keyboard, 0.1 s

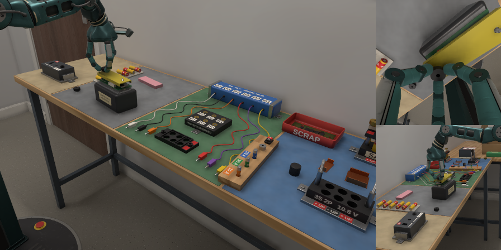R -285 346 1016, -2 100 -5, -40 -5 -92, 20, tips 0 -19 152, 16 9 152, -16 9 153. Base. Camera 1272, 1 49 87, 100 -2 0

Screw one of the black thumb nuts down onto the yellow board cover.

> q10 z2
